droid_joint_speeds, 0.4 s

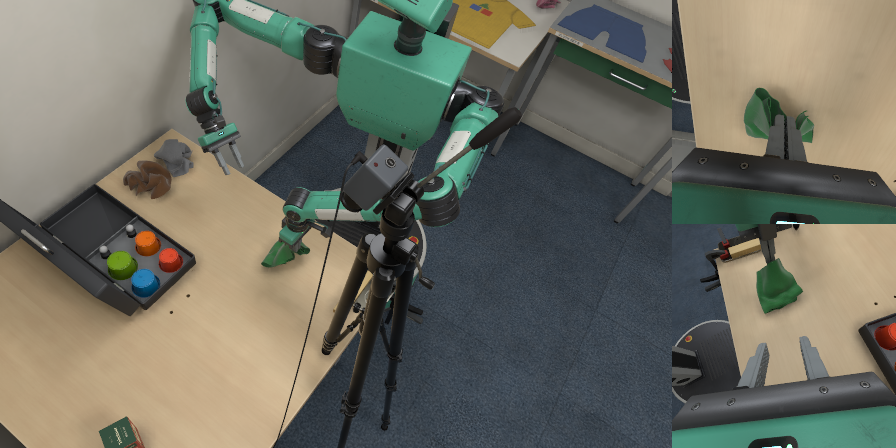R joints 84 96 -100 126 -65 44 -56, 430 -351 223, 29 63 -72, 93 -36 5, 40. L joints 96 2 -118 89 -83 62 -15, 524 -84 113, -1 0 -100, 99 -16 -1, 2. Torso joints 621. Base. Camera 1292 260 1418, -56 -17 -81, -43 90 11

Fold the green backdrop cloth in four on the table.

[-0.02, 0.01, -0.05, 0.05, 0.14, -0.28, -0.01, 0.61, 0.21, 0.12, 0.10, 0.15, 0.15, 0.11, -0.06, 1.00, 0.000, 0.000, 0.000, 0.000]
